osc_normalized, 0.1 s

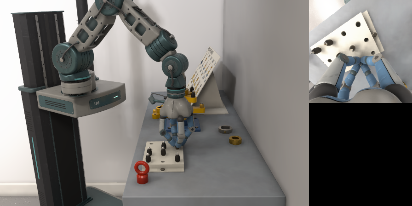R 563 -18 46, 0 0 -100, 66 75 0, 8, tips 0 -12 156, 14 0 157, 0 15 157, -13 0 157. Base. Camera 1111 -841 482, -59 76 -29, 80 60 -4

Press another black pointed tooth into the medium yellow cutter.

[-0.027, 0.015, 0.061, 0.000, 0.000, -0.007, 1.00, 0.000, 0.000, 0.000, 0.000, 0.000, 0.000, 0.000, 0.000, 0.000, 0.000, 0.000, 0.000, 0.000, 0.000, 0.000]
